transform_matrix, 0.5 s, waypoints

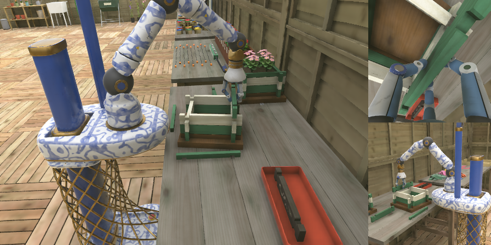R 521 148 168, -1 0 -100, 99 -14 -1, 30, tips 0 -13 147, 20 14 146, -28 15 147. Base. Camera 321 -915 661, -2 87 -49, 100 0 -5
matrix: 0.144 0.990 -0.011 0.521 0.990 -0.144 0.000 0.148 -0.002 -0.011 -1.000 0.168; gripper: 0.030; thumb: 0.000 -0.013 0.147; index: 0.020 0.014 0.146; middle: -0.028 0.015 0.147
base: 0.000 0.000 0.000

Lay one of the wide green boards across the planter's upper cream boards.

matrix: 0.143 0.990 -0.011 0.520 0.990 -0.143 0.000 0.149 -0.001 -0.011 -1.000 0.149; gripper: 0.015; thumb: 0.000 0.001 0.140; index: 0.018 0.004 0.144; middle: -0.026 0.008 0.145
